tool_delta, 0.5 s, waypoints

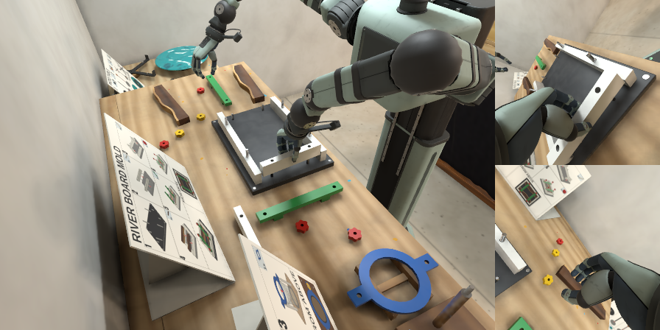R -176 509 995, -1 100 -1, -87 -1 -49, 25, tips 13 20 104, 18 58 105, 3 58 105, -11 58 102. L 83 608 663, 1 99 -17, 33 -16 -93, 15, tips 12 -24 105, 18 -52 105, 3 -52 105, -11 -49 102. Base. Camera 681, -5 69 72, 100 7 0

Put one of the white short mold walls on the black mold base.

R500500500500500500501t500500500i500500500m500499500r500500500 L500498508500500502485t504475490i499516493m500503499r500504498 B500500500
